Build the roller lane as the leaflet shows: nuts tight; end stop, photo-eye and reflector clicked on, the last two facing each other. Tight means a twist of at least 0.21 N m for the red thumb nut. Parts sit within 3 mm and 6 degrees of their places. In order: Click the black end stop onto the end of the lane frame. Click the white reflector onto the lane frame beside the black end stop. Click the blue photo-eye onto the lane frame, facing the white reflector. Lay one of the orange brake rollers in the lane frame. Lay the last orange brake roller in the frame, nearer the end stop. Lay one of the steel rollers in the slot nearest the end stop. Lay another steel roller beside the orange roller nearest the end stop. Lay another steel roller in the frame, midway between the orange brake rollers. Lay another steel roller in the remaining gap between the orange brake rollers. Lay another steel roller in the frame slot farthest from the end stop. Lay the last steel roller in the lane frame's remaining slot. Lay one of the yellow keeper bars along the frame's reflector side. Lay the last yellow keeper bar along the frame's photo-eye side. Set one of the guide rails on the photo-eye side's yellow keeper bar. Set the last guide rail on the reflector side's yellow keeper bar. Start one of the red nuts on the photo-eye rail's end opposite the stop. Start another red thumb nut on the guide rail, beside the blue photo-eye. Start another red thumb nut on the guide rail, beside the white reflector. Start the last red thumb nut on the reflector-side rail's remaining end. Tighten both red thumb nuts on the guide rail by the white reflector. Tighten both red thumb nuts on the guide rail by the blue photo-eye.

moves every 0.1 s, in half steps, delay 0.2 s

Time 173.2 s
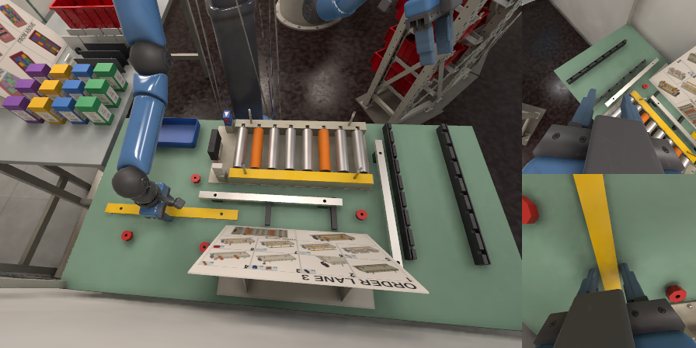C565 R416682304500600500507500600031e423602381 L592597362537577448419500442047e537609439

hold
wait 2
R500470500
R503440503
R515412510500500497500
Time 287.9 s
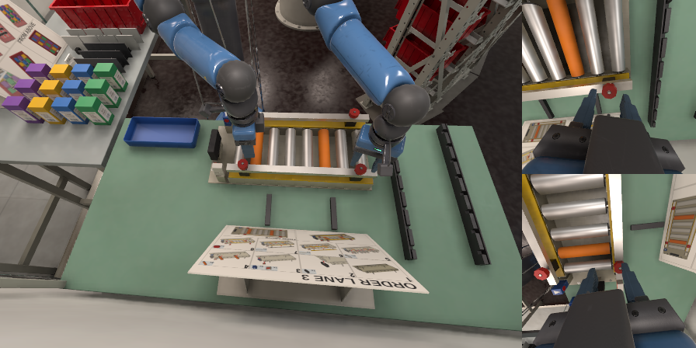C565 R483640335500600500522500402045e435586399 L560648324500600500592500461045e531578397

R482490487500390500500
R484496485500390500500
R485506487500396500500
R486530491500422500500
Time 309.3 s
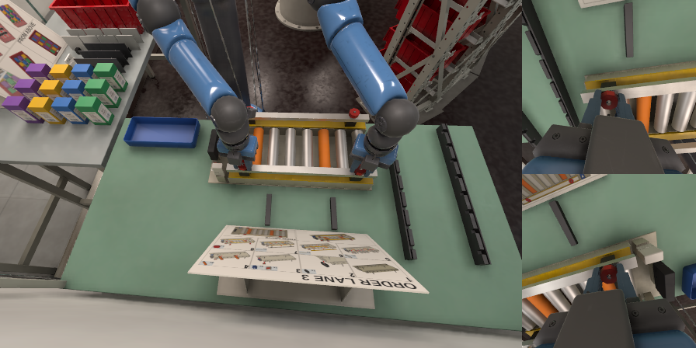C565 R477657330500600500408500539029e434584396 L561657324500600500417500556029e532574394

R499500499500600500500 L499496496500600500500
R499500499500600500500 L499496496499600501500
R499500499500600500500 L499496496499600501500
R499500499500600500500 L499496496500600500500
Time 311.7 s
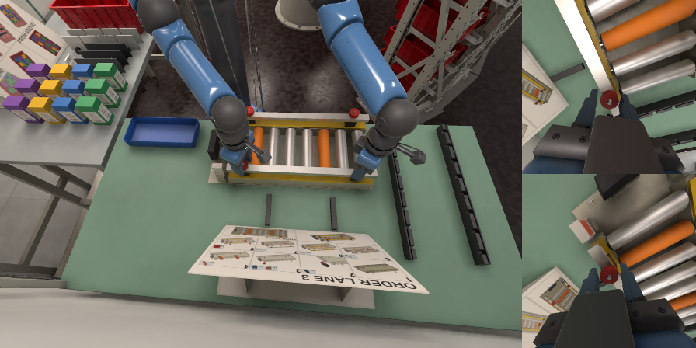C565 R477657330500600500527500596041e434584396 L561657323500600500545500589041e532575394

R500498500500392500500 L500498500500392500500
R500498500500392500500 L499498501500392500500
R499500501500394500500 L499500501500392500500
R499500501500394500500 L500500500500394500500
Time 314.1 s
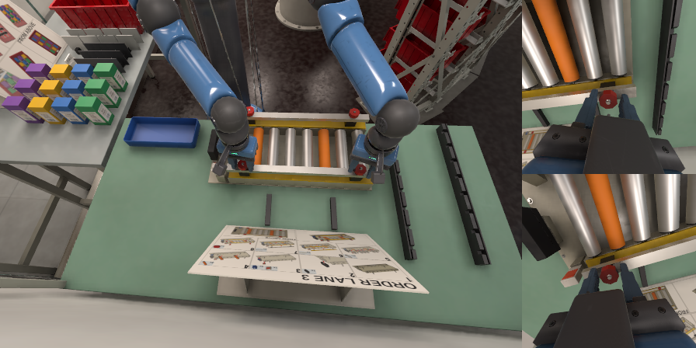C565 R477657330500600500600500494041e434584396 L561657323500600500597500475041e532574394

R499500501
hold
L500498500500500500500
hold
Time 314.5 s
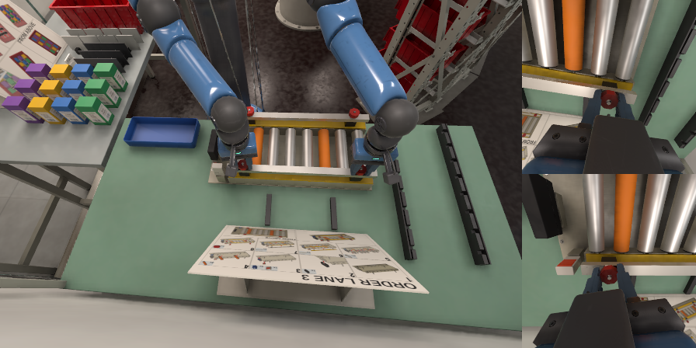C565 R477657330500600500599500511029e434584396 L561657323500600500600500491029e532574394

hold
hold
R500500500500526500500 L501498501500528500500
R500500500500554500500 L501498501500556500500
R500500500500576500500 L501498501500578500500
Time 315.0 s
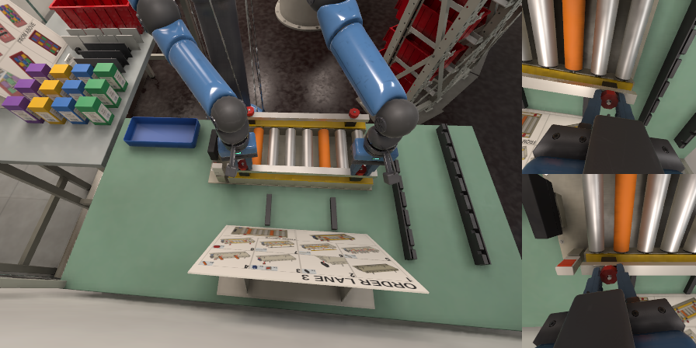C565 R477657330500600500600500508029e434584396 L561657323500600500599500488029e532575394

R500500500500592500500 L501498501500594500500
R500500500500600500500 L503498500500602500500
R500500500500600500500 L503498500500604500500
R500500500500600500500 L503498500500604500500
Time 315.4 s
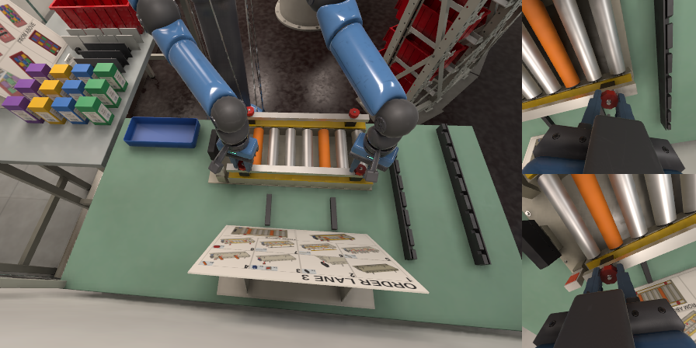C565 R477657330500600500586500449029e434584396 L560657323500600500573500432029e532575394

R500500500500600500500 L504498499500604500500
R500500500500600500500 L504498499500604500500
R500500500500600500500 L504498499499602499500
R500500500500600500500 L504498496499602499500
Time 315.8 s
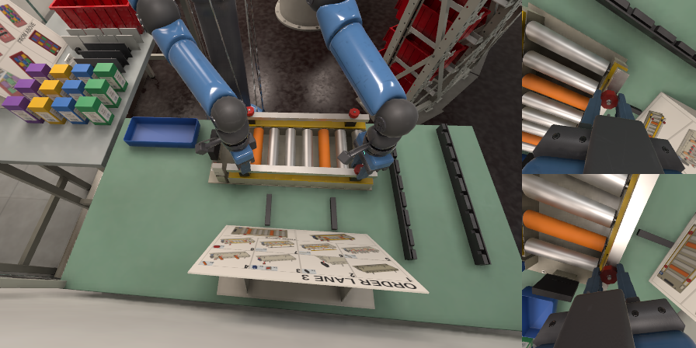C565 R477657330500600500525500403029e434584396 L560657324500600500503500400029e532575394

R500500500500600500500 L504498496499604499500
R500500500500602500500 L504498496499604499500
R500500500500600500500 L504498496499602499500
R500500500500600500500 L503498494499604499500
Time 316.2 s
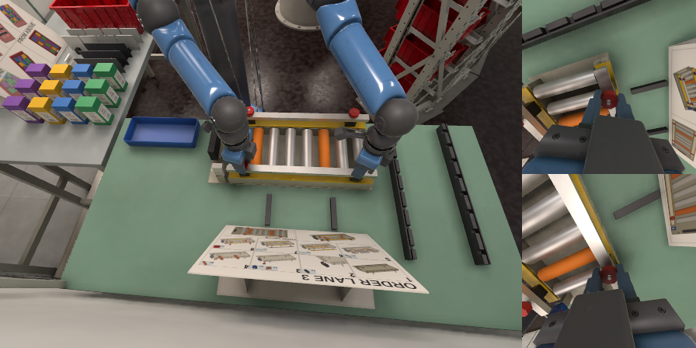C565 R477657330500600500450500413029e434584396 L560657324500600500431500428029e532575395

R500500500500600500500 L503498494499604499500
R500500500500600500500 L503498494499604499500
R500500500500600500500 L502498493499604499500
R500500500500600500500 L500498494497604500500
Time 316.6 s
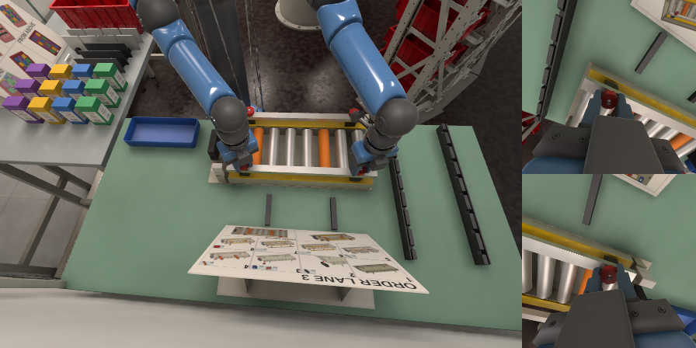C565 R477657330500600500404500473029e434584396 L561657324500600500400500498029e532575394

R500500500500600500500 L500498494499604501500
R500500500500600500500 L500498494499604501500
R500500500500600500500 L499498496499602501500
R500500500500600500500 L499498496499604501500
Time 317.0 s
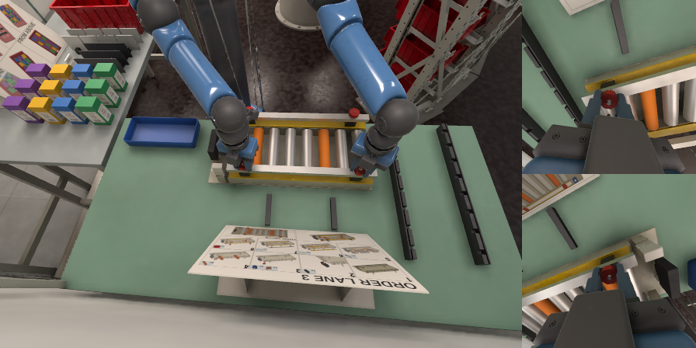C565 R477657330500600500412500548029e434584396 L561657324500600500428500570029e532574394

R500500500500600500500 L499498496499602501500
R500500500500600500500 L497498497499588501500
R500500500500600500500 L497498497499570501500
R500500500500600500500 L497498497500554500500
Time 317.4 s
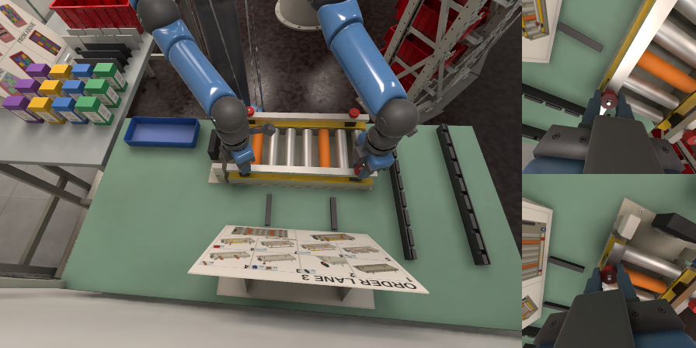C565 R477657330500600500470500596029e434584396 L561657324500600500495500600029e532574394

R500500500500598500500 L497498497500542500500
R500500500500584500500 L499498499500526500500
R500500500500564500500
R500500500500536500500
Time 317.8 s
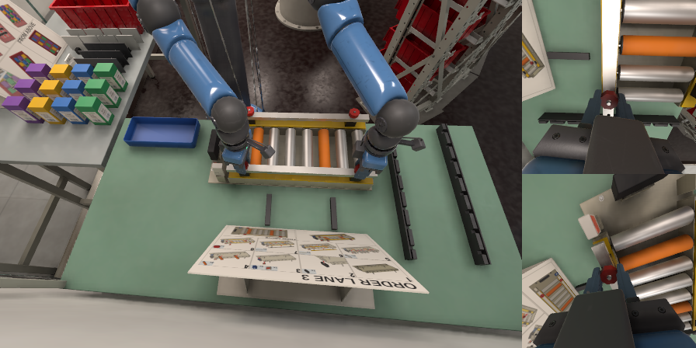C565 R477657330500600500543500590029e434584396 L561657324500600500528500596029e532574394

hold
hold
R500500500500500500515 L499498499500506500514
R500500500500500500512 L499498499500506500512
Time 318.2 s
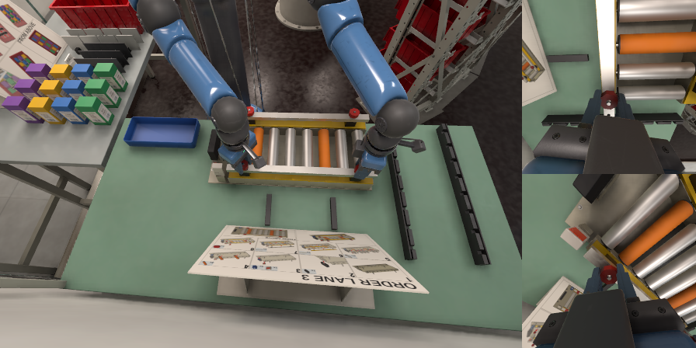C565 R477657330500600500563500578029e434584396 L561657324500600500529500596029e532574394

hold
hold
R500498500500494500500 L500500500500500500500
R500498500500472500500 L500500500500476500500
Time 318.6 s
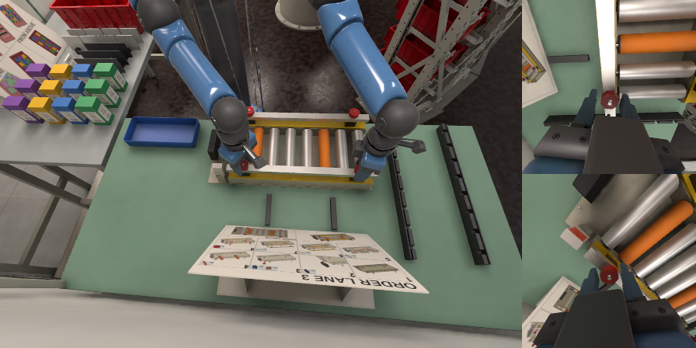C565 R477657330500600500563500578041e434584396 L561657323500600500531500595041e532574394

R499500501500444500500 L500500503500450500500
R499500501500418500500 L500500503500428500500
R500500500500402500500 L499500501500412500500
R500498500500394500500 L500498500500404500500
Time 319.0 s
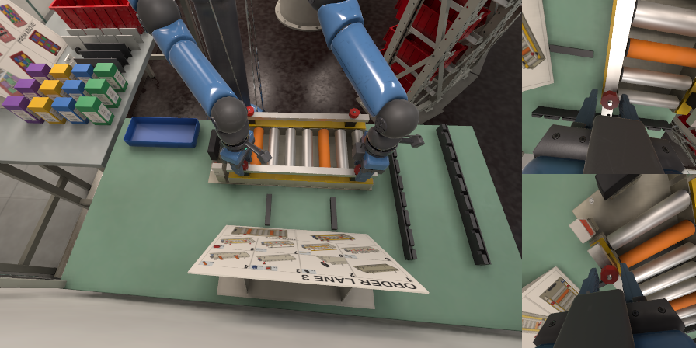C565 R477657330500600500527500596041e434584396 L561657323500600500496500600041e532574394

R500498500500392500500 L500500500500404500500
R499500501500392500500 L500500500500404500500
R500500500500392500500 L499500501500406500500
R500500500500392500500 L499498501500420500500
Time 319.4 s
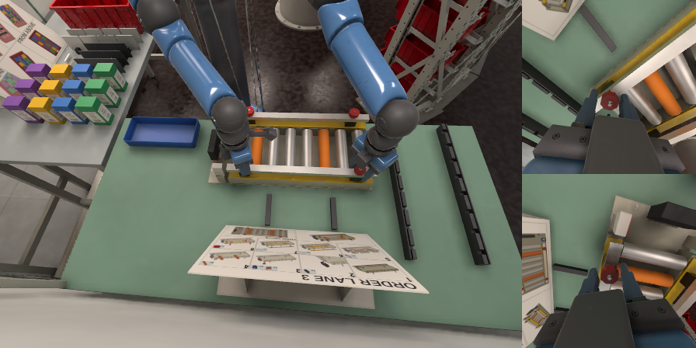C565 R477657330500600500448500585041e434584396 L561657323500600500430500571041e532574394

R500498500500392500500 L500498500500438500500
R499498501500394500500 L500498500500466500500
R499500501500392500500
R500500500500392500500
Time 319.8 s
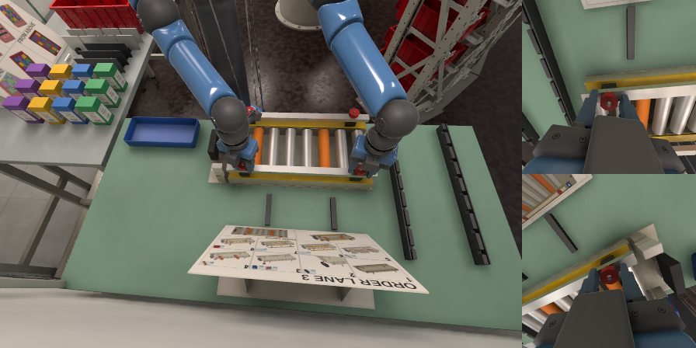C565 R477657330500600500402500519041e433584396 L561657323500600500405500532041e532574394

R501498501500392500500
R501498501500392500500
R500500500499392501500
R500500500499394501500
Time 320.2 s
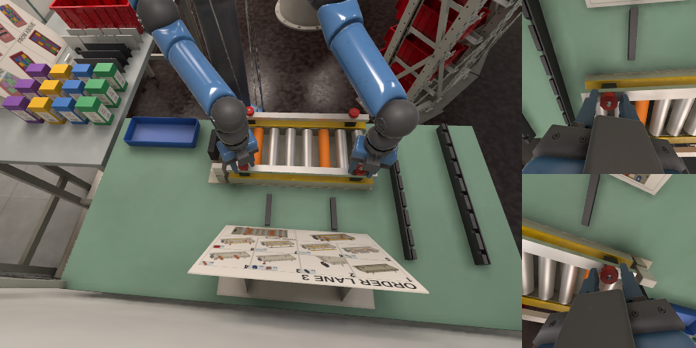C565 R477657330500600500420500440041e433584396 L561657323500600500405500532041e532574394

R499500501501394501500
R499498501501392501500
R500498500500392500500
R500500500500392500500
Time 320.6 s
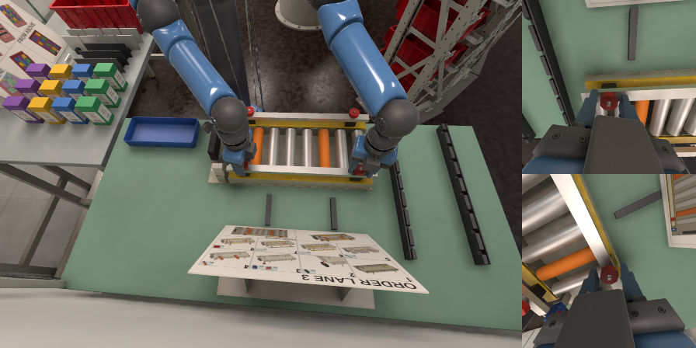C565 R477657330500600500491500400041e434584396 L561657323500600500405500532041e532574394

R500500500500392500500
R500500500500392500500
R499500501500392500500
R500498500500392500500
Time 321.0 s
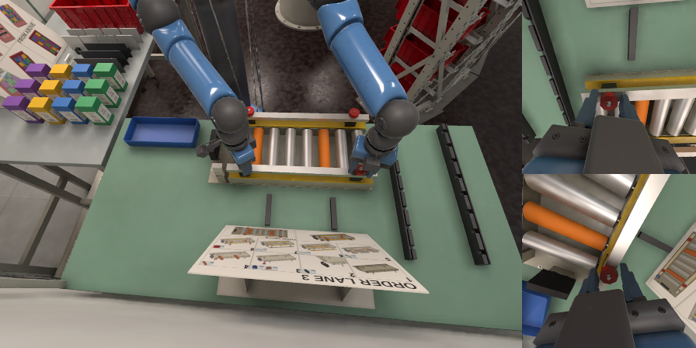C565 R477657330500600500568500426041e434584396 L561657323500600500405500532041e532574394

R500498500500396500500
R500500500500412500500
R500500503500432500491 L500500500500500500491
R500498503500462500500
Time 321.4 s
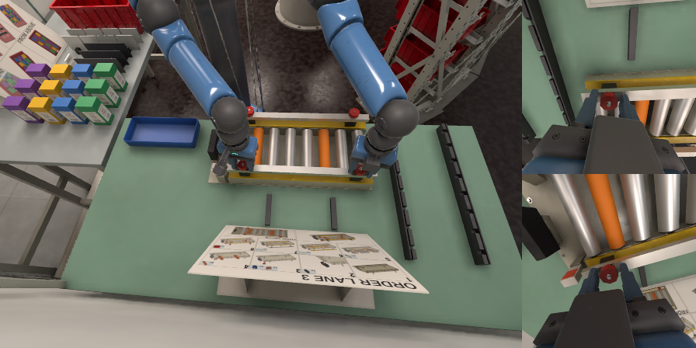C565 R477657330500600500600500494041e434584396 L561657323500600500405500532041e532574394

R500500500500488500500
hold
R500498500500500500491 L501500501500500500491
hold
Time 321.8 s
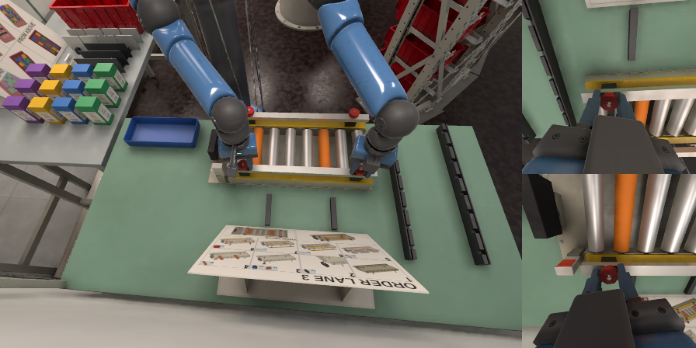C565 R477657330500600500599500511032e434584396 L561657323500600500405500532032e532574394

hold
hold
R499498501500528500491 L501500501499514499491
R499498501500558500500 L501500501499528499500
R499500501500580500500 L501500501500538500500
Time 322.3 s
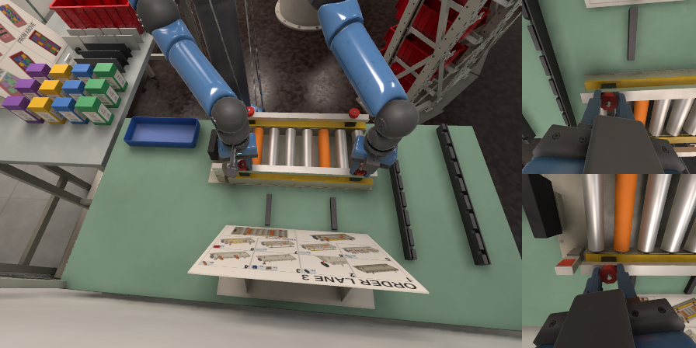C565 R477657330500600500600500503029e434584396 L561657323500600500406500534030e532574394

R501500501500596500500 L503500500500538500500
R501500501500602500500 L503500500500524500500
R501500501500604500500
R501500501500606500500 L503500500500506500500
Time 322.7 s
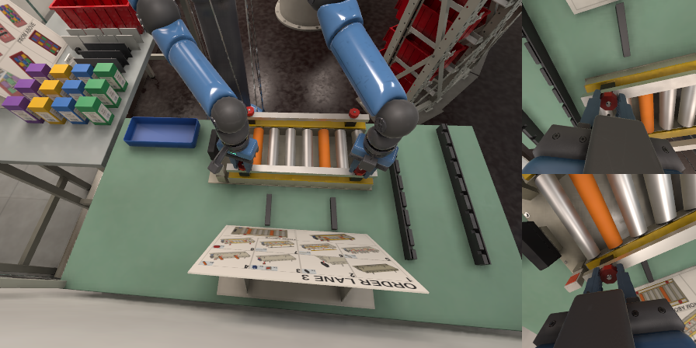C565 R477657330500600500584500446029e434584396 L561657323500600500415500552031e532574394

R501500501500606500500
R500500500500604500500
R500500500500604500500
R500500500500604500500
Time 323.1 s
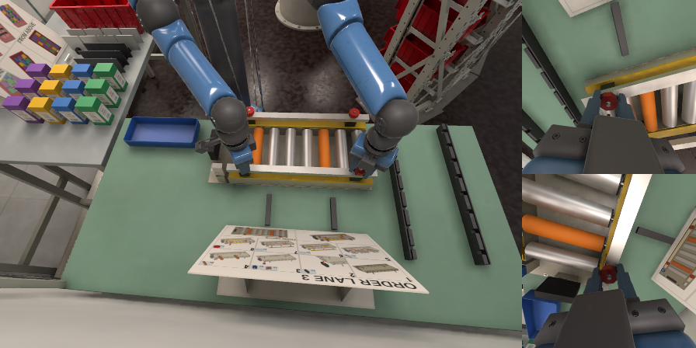C565 R477658330500600500519500402029e434584396 L561657323500600500416500554031e532574394

R501500499500604500500
R501500499500604500500
R501500499500606500500
R501500499500606500500
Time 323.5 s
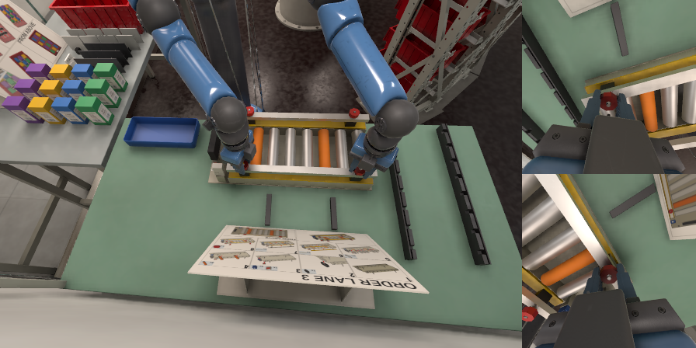C565 R477658330500600500442500418029e434584396 L561657323500600500416500554031e533573394

R501500499500604500500
R501500499500604500500
R500500497500604500500
R500500497500604500500
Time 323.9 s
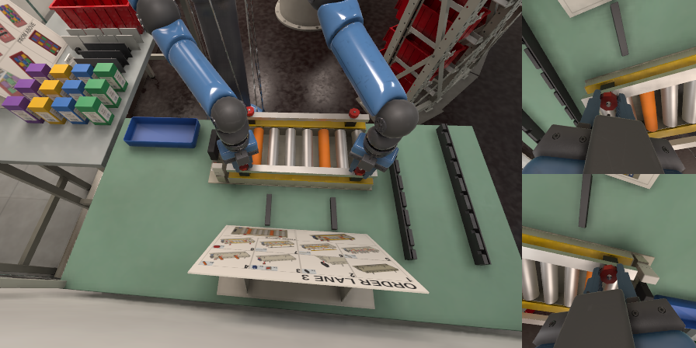C565 R477658330500600500400500495029e434584396 L561657323500600500416500554031e533574394

R499500499500602500500
R499500499500588500500
R499500499500572500500
R499500499500556500500
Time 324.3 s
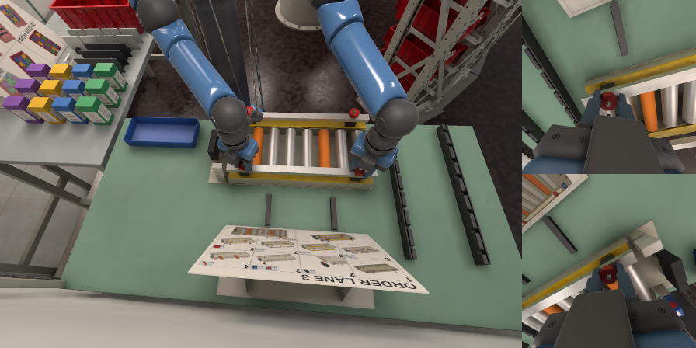C565 R477658330500600500418500558029e434584396 L561657323500600500416500554031e532574394

R499500499500540500500
R500500500499524501500
hold
hold
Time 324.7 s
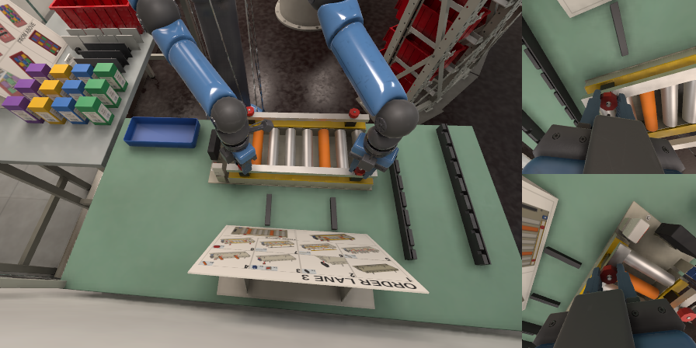C565 R477658330500600500442500581029e434584396 L561657323500600500416500554031e532574394

R500500500500520500500
R500500500500534500500
R500500500500540500500
R500500500500538500500
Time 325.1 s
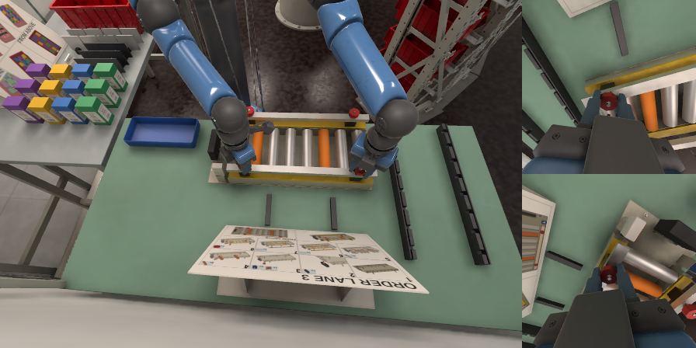C565 R477658330500600500449500586030e434584396 L561657323500600500416500554031e532574394

R500500500500524500500
hold
hold
R500500500500504500500
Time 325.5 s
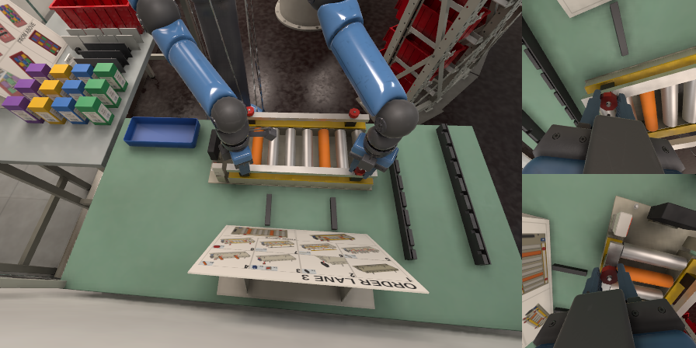C565 R477658330500600500467500594031e434584396 L561657323500600500416500555031e532574394

hold
R500500500500502500515 L503498500500502500514
R500500500500502500514 L500498500500500500500
R500500500500500500500
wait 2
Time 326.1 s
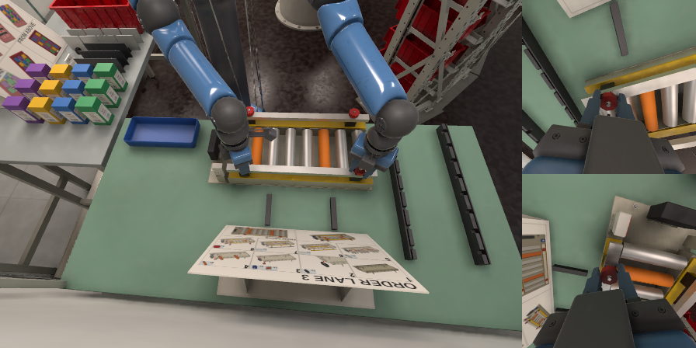C565 R477658330500600500467500594031e434584396 L561657323500600500416500554036e532574394

hold
hold
R499498501
hold
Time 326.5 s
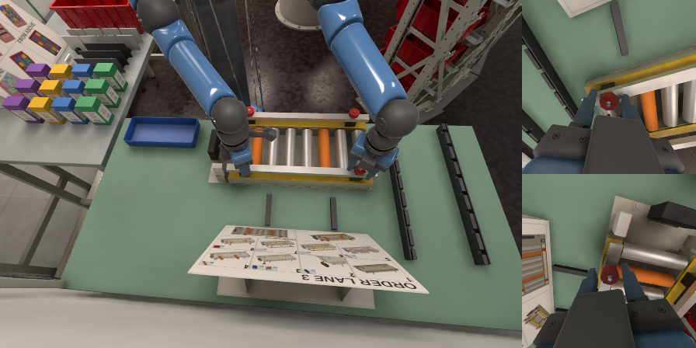C565 R477658330500600500467500594045e434584396 L561657323500600500416500555045e532574394

hold
hold
R500474500 L500474500
R501448501500494500500 L499450501500496500500
R502434511500468500500 L500440514500470500500
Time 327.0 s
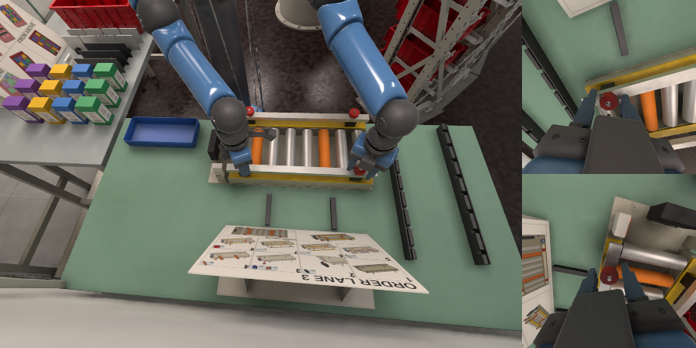C565 R477657330500600500467500594045e433585396 L561657323499600500416499555045e532575395

R502436523500438500500 L502444526500440500500
R500460530500416500500 L503470535500418500500
R502488531501404501500 L504498543501404501500
R503502533501398501500 L504508543501400501500
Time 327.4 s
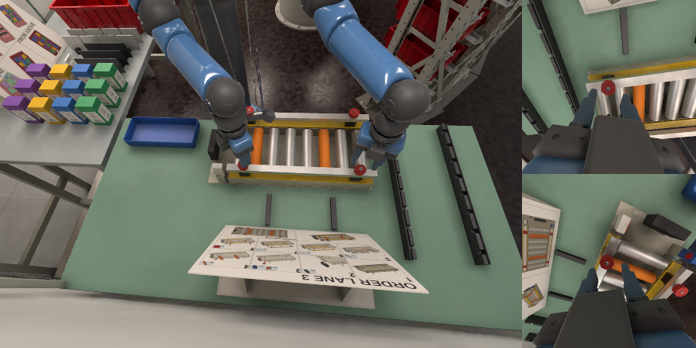C565 R477643333500600499438501579045e432589400 L561644326500600499403500526045e530584402

R505504531500398500500 L504506540501400501500
R503504530500398500500 L504504537501406501500
R502504531501398501500 L503502535500416500500
R503502533501398501500 L502500528501436499500
